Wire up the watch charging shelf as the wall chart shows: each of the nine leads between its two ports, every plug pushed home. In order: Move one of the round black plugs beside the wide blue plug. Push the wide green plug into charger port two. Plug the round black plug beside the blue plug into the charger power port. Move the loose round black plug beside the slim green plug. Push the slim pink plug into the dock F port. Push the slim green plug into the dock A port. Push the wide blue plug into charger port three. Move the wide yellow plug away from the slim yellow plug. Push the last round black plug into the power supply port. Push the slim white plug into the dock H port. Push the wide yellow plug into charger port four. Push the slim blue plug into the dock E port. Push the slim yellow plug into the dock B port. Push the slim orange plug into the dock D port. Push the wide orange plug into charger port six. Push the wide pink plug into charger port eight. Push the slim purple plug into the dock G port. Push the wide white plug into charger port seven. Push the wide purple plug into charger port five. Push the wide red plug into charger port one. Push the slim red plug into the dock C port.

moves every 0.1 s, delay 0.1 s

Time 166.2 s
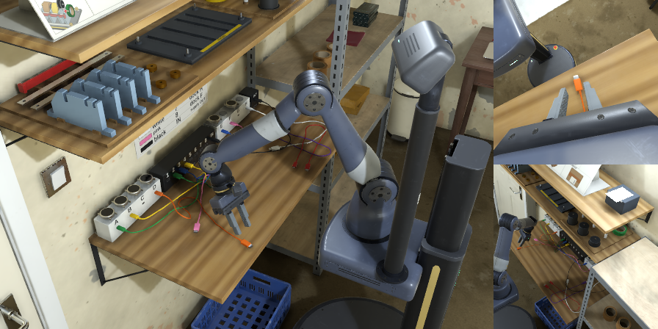C537 R493773540535589470436500423033e539668559

R501506501
hold
hold
R502503499500501500496
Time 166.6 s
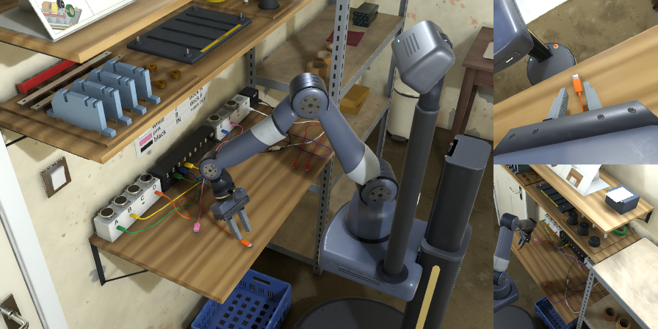C537 R493777540536589471437500423033e537670558

R503507497500502500500
R504512496499502499500
R504515496499502500500
R502514498
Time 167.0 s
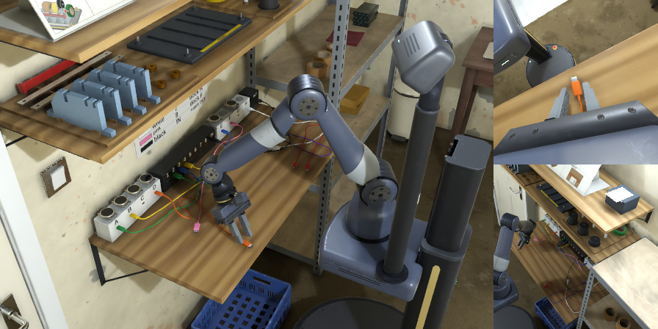C537 R494781539536588469435500424029e536671558

R501509500
R501504501
hold
R501502501500500500471
hold
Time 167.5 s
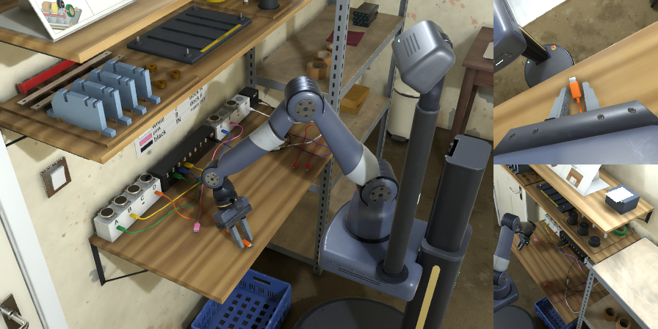C537 R494784538535588469434500425029e534672558

hold
hold
hold
hold
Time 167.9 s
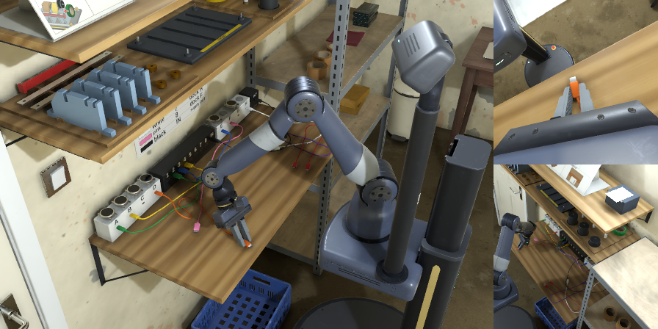C537 R494784539535588469434500425016e534672558

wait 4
R502496500
R501488501
R500474504500503500500
R499464508500507500500
R496462518500515500500
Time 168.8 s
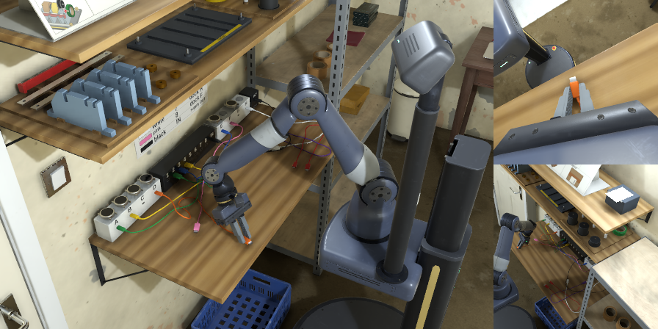C537 R494779539535588468433500426016e537670558

R492468529500525500500
R487480541500535500500
R485491548500542500500
R484497551500545500500
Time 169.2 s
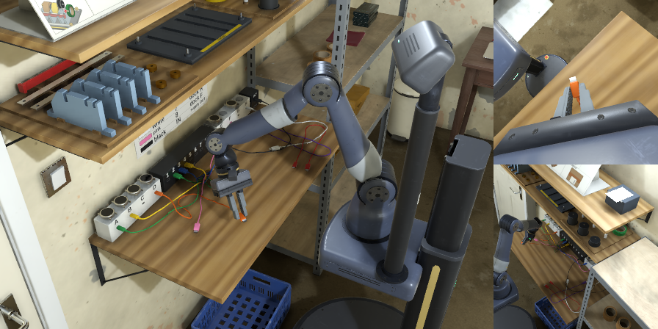C537 R490766551521588458411500454016e546664566

R484499552500546500500
R483500551500545500500
R483500551500545500500
R483499552500546500500
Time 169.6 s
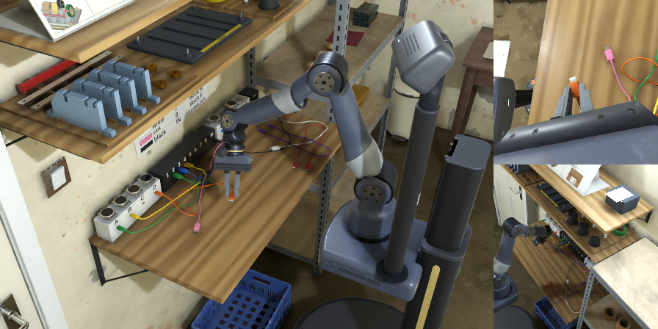C537 R483765573491588453402500521016e552662575

R484500551501546500500
R483500552501546500500
R483499551501546500500
R482499551501546500500
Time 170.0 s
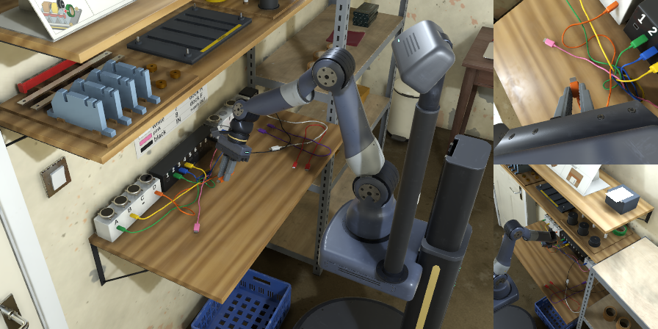C537 R476765596463588470438501578016e556661579

R482499551501546500500
R483500549501544500500
R485500547501542500500
R485502542501538501500
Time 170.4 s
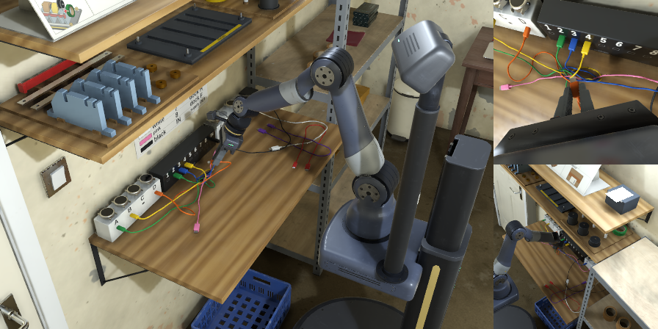C537 R468765618453588500501501600016e554663582

R486507535501531500500
R488515526501522500500
R489522517501512500500
R491520509501505500500
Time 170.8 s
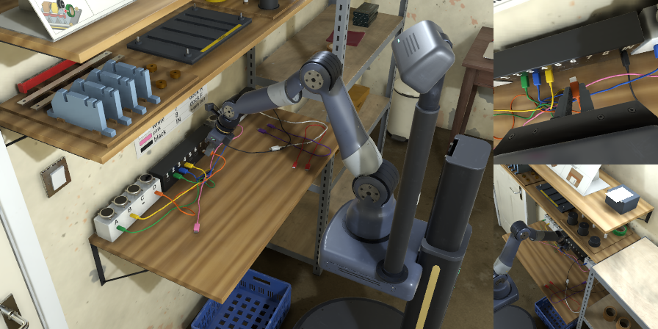C537 R463769633458588521546501589016e547667585

R493515505
R495507503
R496502502
R497499501
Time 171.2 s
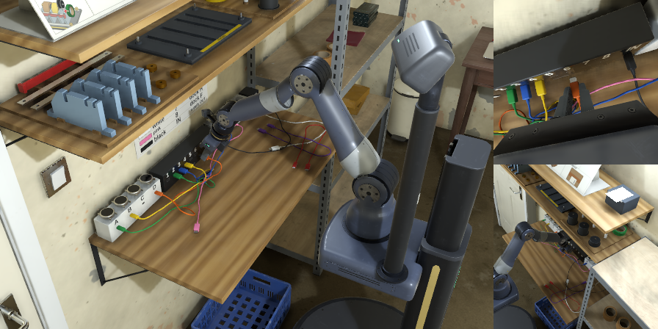C537 R459776636459588524550500586016e541672588

R499499501
hold
hold
hold
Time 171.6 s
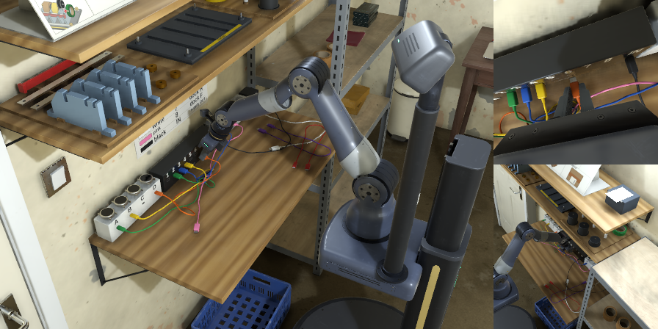C537 R458776637459588524550500587016e541673588

R500499500
R499498500500501499500
R499499500
R498499501
R496499502
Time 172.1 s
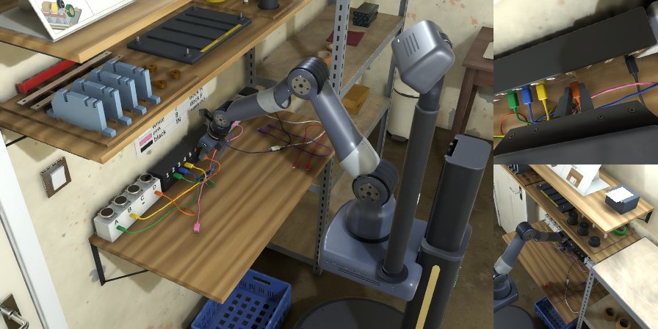C537 R457775637460589524551499586016e540673588

R495499503
R494499504
R493499505
R491500506
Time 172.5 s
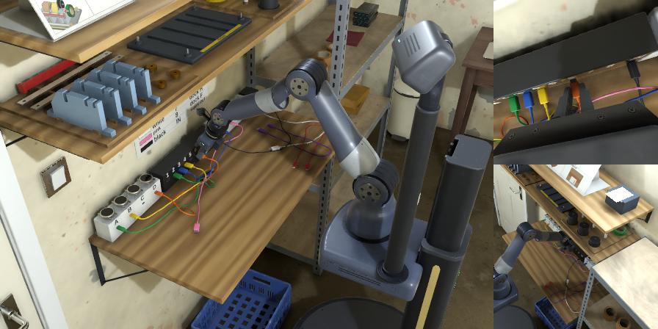C537 R455775638461589524551499586016e539674589

R490500507500500501500
hold
R494500504
R498500502
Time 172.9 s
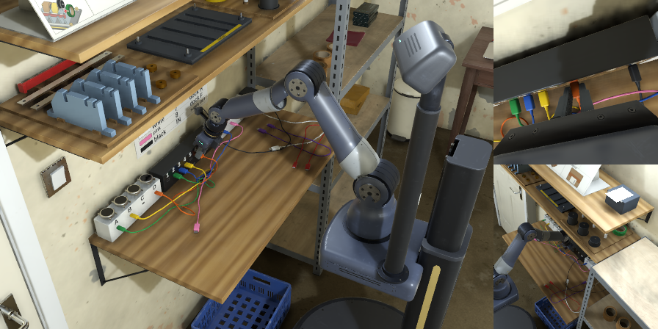C537 R454775639462590522550500586016e537676590

R502500499
R503500499
hold
R503499499
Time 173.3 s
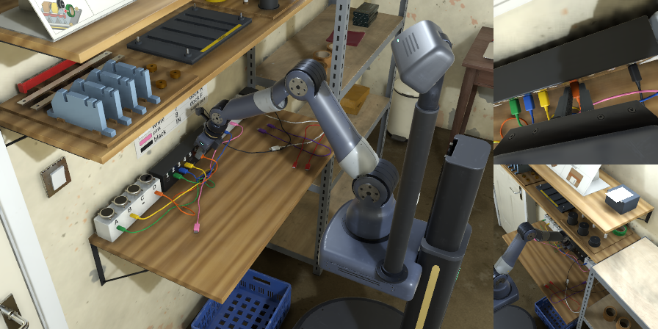C537 R454775639460589524551500586016e538675589

hold
R503500499500500500510
R503500499500500500507
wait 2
R501498500
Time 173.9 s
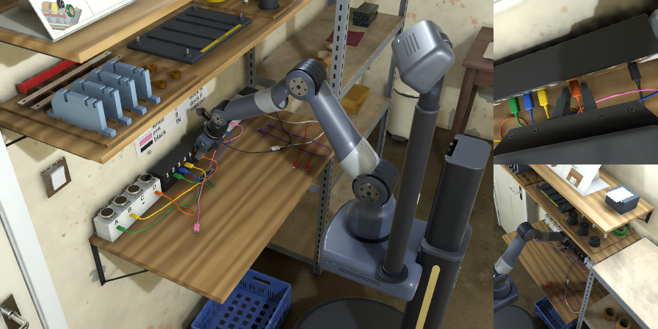C537 R455775638460589524551500586023e539674589

R502493499
R504487498
R506480493500497500500
R506476487500492500510
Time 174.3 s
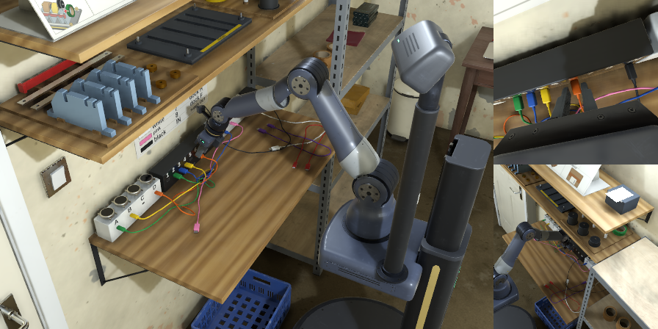C537 R456772638460589523550500587023e540673588

R504480475500483500500
R503488462500472500500
R502496447500461500500
R501498438500454500500
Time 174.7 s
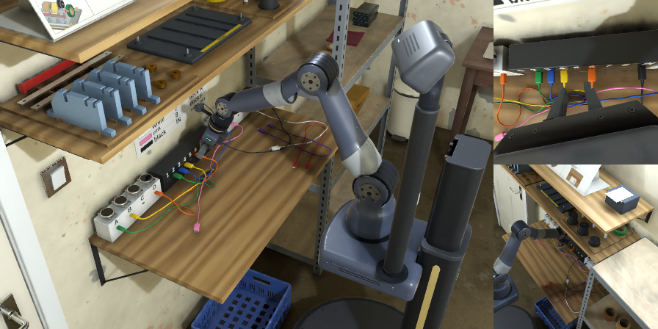C537 R457765625455589510520499598033e546668584

R501499434499451500500
R501499433499449500500
R501500433499448501500
R501500433499449501500
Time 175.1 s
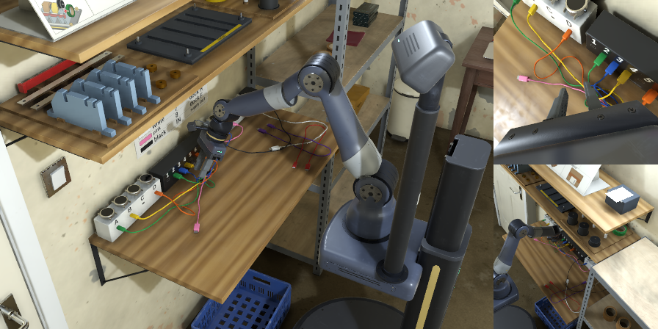C537 R457765596460589477449499586033e546666580

R501500433499450500500
R501500435500451500500
R501505444500456500500
R502511455499465499500
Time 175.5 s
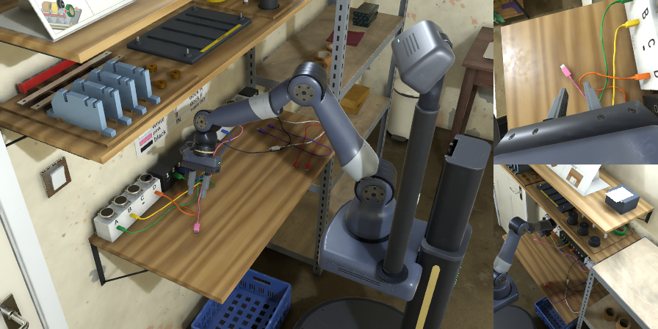C537 R457765568485589456405499531033e538670575

R502520471499478499500
R501525485499488500500
R501521495
R501513499
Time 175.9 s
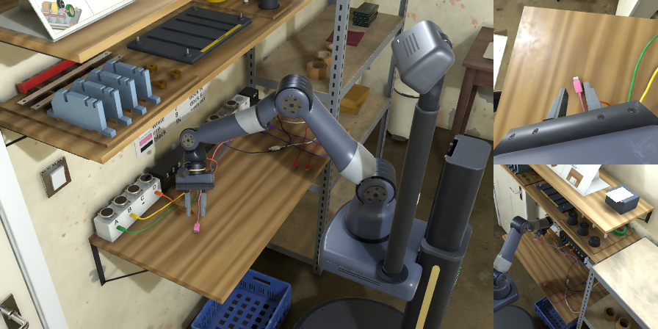C537 R457774557500588453400500501033e529677571

R501506500
hold
hold
hold
R501503500
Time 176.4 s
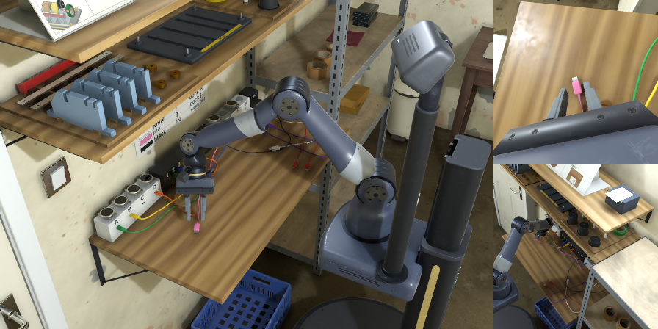C537 R457777557499588453400500502033e527679571

R501507499
R501512498501501500500
R501515498
R501514499
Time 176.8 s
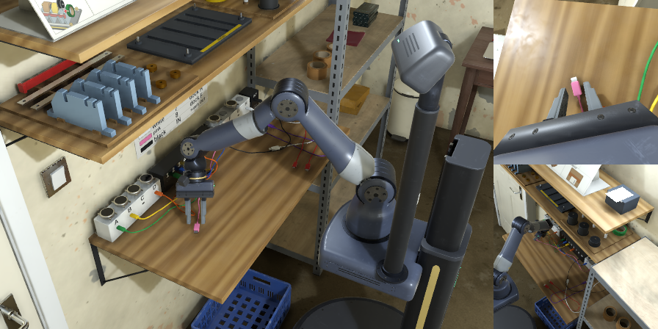C537 R456781557499589454400500502033e526680571

R501509500
R501504500
hold
hold
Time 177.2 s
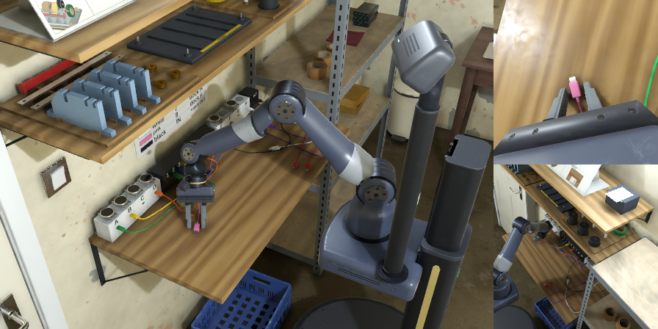C537 R456784556499589454400500502033e524681571

R501501500500500500467
hold
hold
hold
R502501500
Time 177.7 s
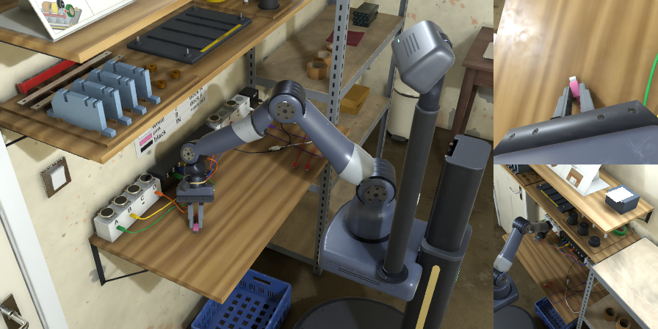C537 R456784556499589454400500502016e524681571

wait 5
R503495499
R504487499500501500500
R506472501500503500500
R509462506500505500500
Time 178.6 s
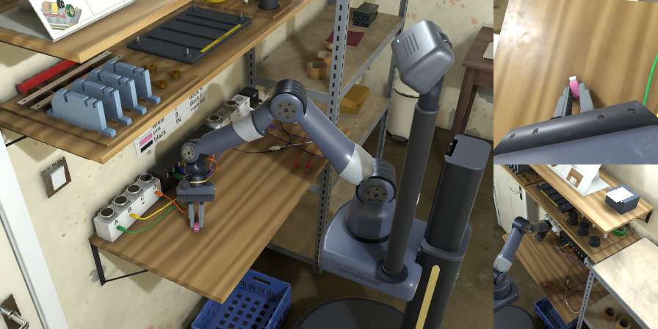C537 R457782556499589454400500503016e526680571

R512461516500512500500
R515466527500520500500
R518477538500528500500
R519488547500533500500
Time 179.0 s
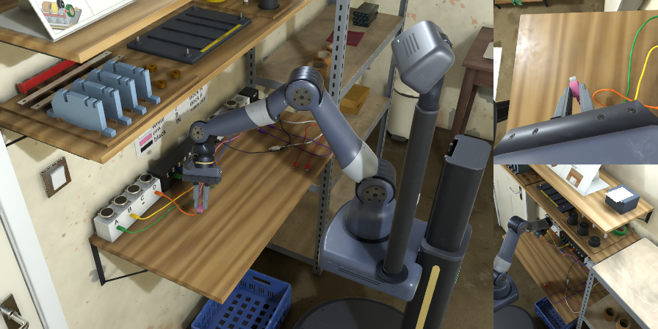C537 R461767563490589455402500521016e538670572

R517495552500536500500
R514498555501537500500
R511499555501536500500
R509500556501536499500
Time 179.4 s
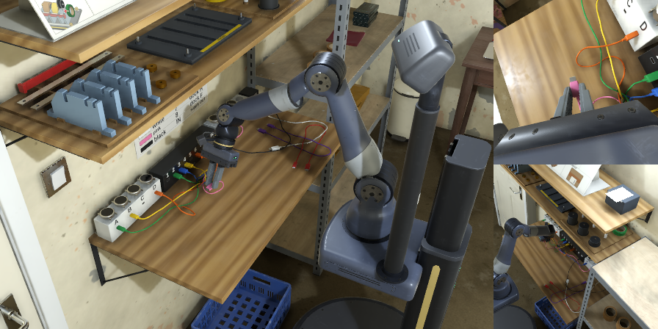C537 R468764584469589466426500567016e551663576

R506500559501536499500
R503500560501536499500
R500499562500537500500
R498499563500537500500
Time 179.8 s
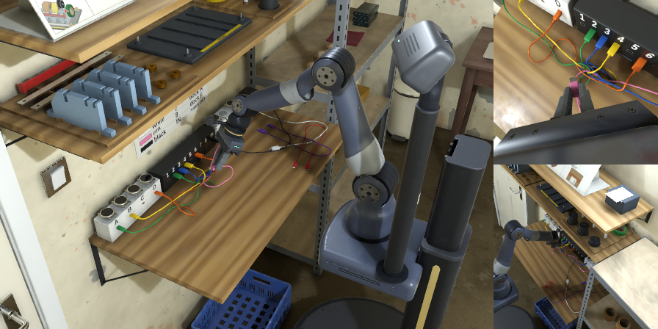C537 R471764609457589487471500596016e556662581

R497499564501536499500
R495500563501536499500
R494504556501531500500
R495508545501524500500
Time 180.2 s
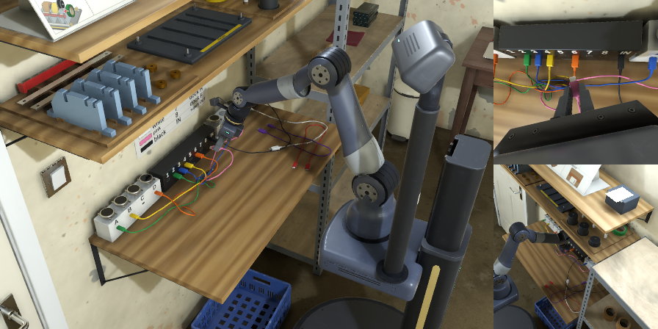C537 R470763636457590511525500597016e553665587

R495516530501516500500
R495523516501509500500
R496521507
R498515503
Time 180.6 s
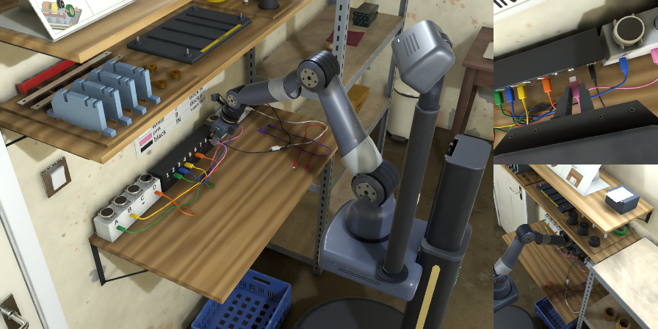C537 R468770650461589522549500587016e547671593

R499508501500500500500
R500504500
R500501500
hold
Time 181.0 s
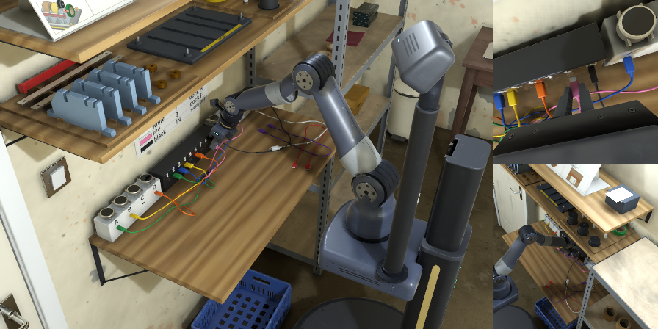C537 R467775651461589523550500587016e544673595

hold
hold
R499500499
R498501499500501501500
R498500500
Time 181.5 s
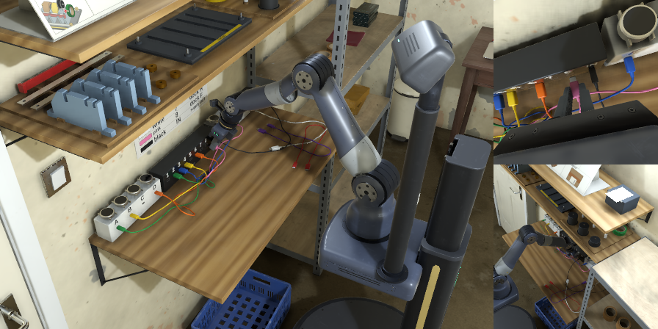C537 R466775651461589523550500587016e544673595

R498499500
R496499502
R495500503
R494500504
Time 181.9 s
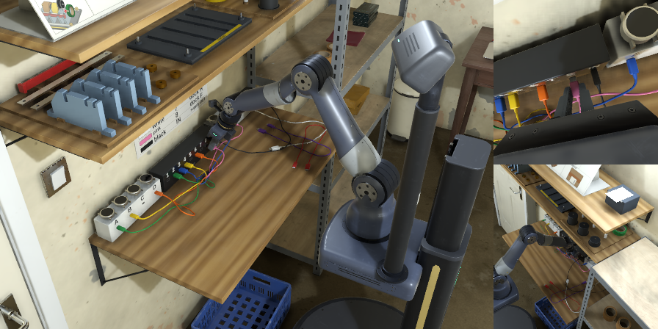C537 R465775652461589523551500586016e543674595

R493500504
R491500505
R489500506
hold
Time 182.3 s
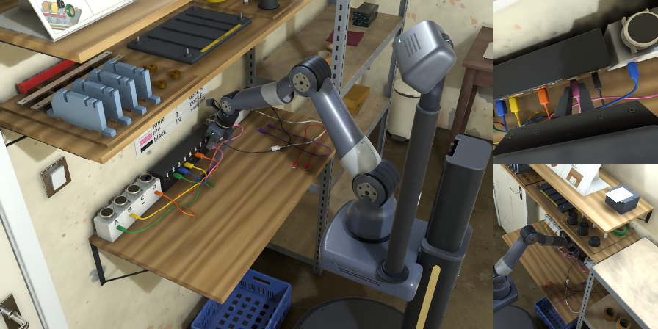C537 R463775653462590522551500586016e542676596

hold
R498500502
R502500499
R503500498
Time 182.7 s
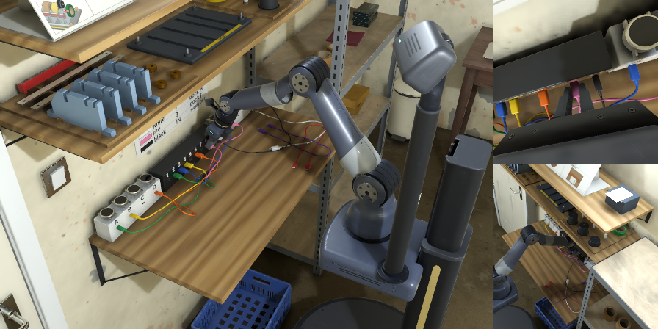C537 R463775653462590522550500586016e541676596

hold
hold
R502500499499500500510
R502500499499500500507
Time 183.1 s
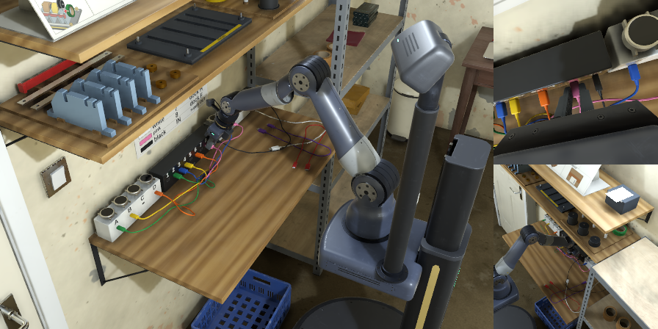C537 R463775653461589523551500586016e542675596

hold
hold
R502498499
R503494499
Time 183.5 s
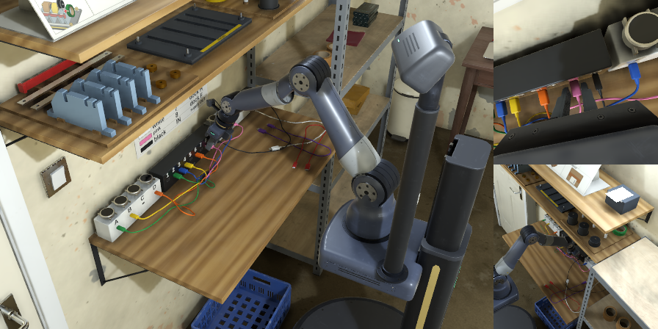C537 R463776653461589522551501586023e542675596

R504488499
R508480500
R513474502500501500506
R521479511501503500500
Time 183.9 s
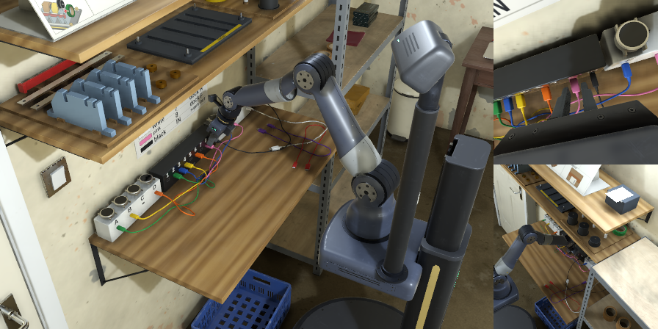C537 R466769652461589523551501586024e545673595

R528489520501505500500
R536496529500507500500
R543498535500508500500
R546499538500508500500
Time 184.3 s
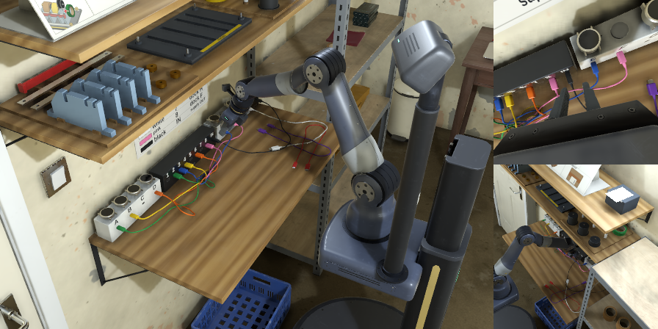C537 R479765662463589526558500581029e552669595

R547500538500509500500
R547500538500509500500
R547499538501509500500
R545499538501509500500
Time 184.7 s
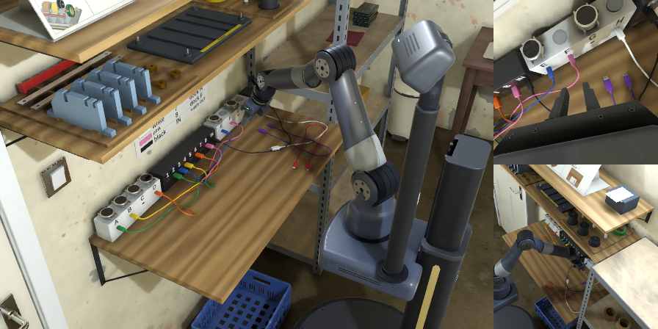C537 R499765679466589531568501573029e560668601

R544501537501509500500
R539505531500507500500
R531510524500506500500
R519519516501504500500
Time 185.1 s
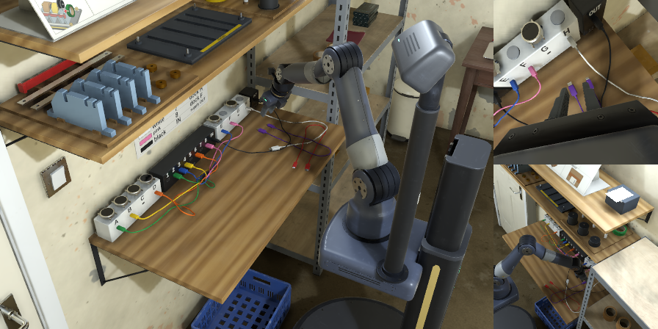C537 R517766694469589535576501565029e566669607

R510525509501502500500
R505521503
R502514500
hold
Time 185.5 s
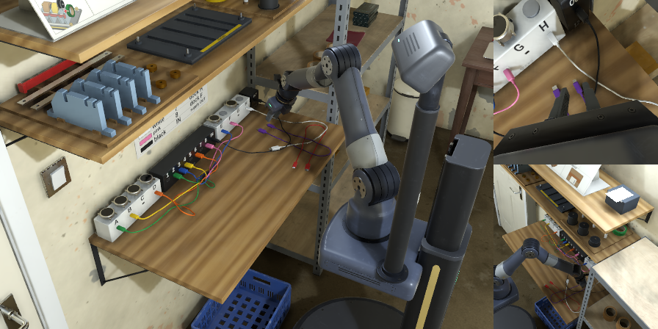C537 R521776697470588536578500563029e566673613

R500501499
hold
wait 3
R499499498
hold
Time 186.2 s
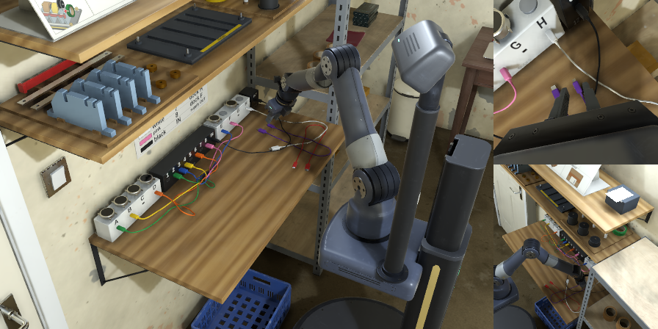C537 R521777697470588536578500563029e566674613

hold
hold
R501500500500498500500
R501500500500494500500
R501503501500490500500
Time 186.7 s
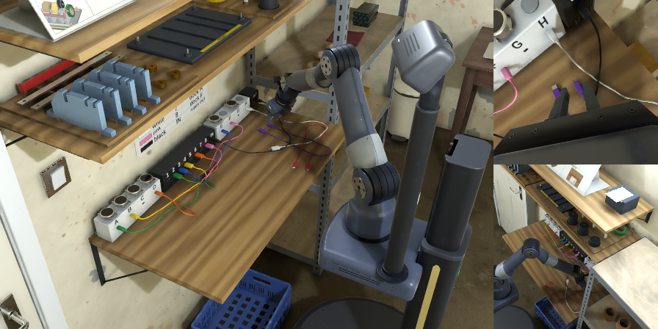C537 R520777697470588536577500564029e566674613

R500506501500487500500
R501512500500488500500
R501516500501492500500
R500514500501496500500
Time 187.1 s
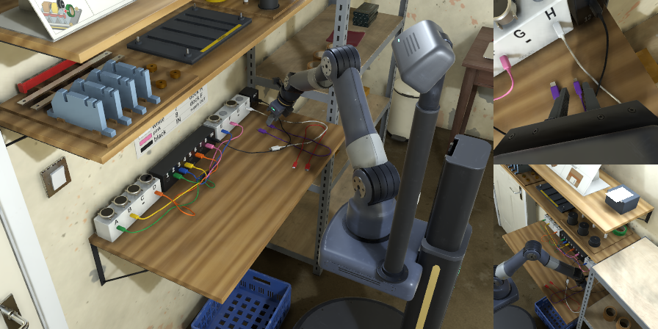C537 R521780697465589530565500576029e567676616

R500510499
hold
R501501499
R501501499499500500471
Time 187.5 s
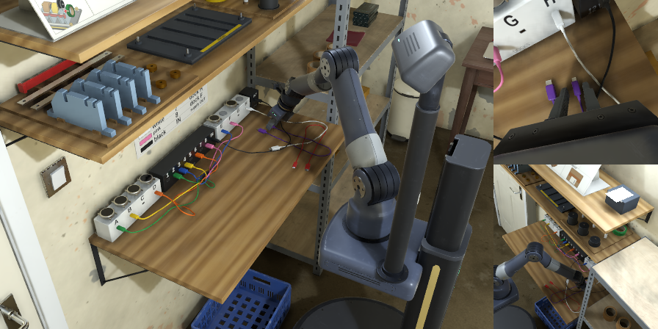C537 R520784697464588530563499578029e566678619

hold
hold
R499501498500500500500
hold
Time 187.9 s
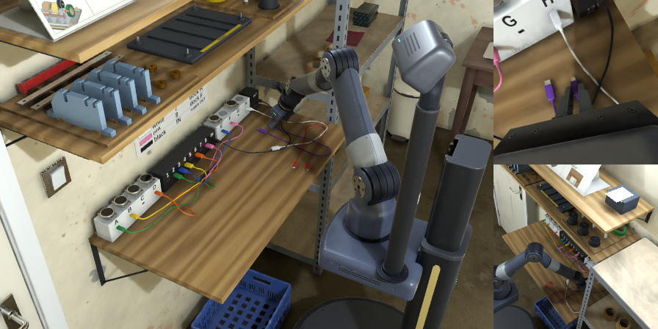C537 R521784697464588530563500578012e566678619

hold
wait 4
R500496499
R499489499
R496478499500499500500
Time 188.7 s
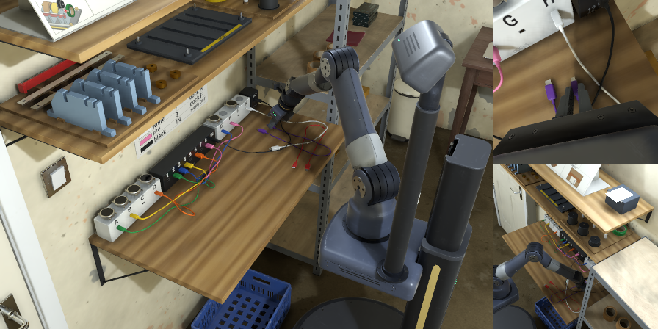C537 R521784697464588530563500578012e566678618

R491474499500498500500
R480480500500496500500
R468488501500493500500
R460496502500492500500
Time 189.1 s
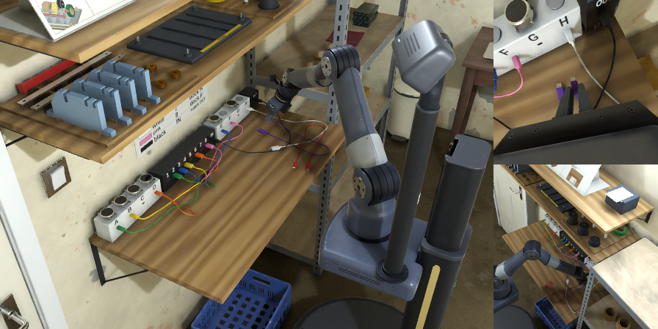C537 R516775697463588528560500580012e566676616

R459501504500492500500
R467504505500494500500
R479504505
R488501504500499501500
